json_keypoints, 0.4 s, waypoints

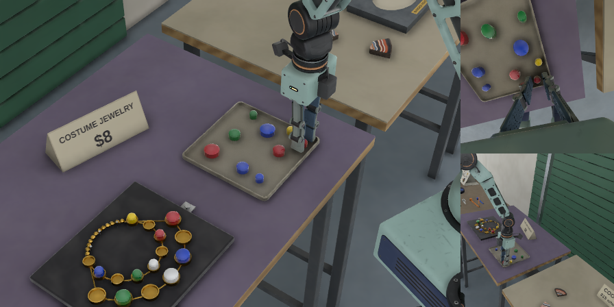R 420 63 30, -1 -1 -100, 34 -94 0, 26. Base. Camera -402 746 1041, 60 -38 -71, -53 -85 0
{"arm": {"points": [421.4, 63.4, 150.1, 412.6, 84.4, 30.1, 428.4, 41.2, 30.2]}, "base": [0.0, 0.0, 0.000]}

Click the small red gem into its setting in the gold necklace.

{"arm": {"points": [421.3, 63.1, 150.1, 417.1, 72.2, 30.1, 423.9, 53.3, 30.1]}, "base": [0.0, 0.6, 0.000]}
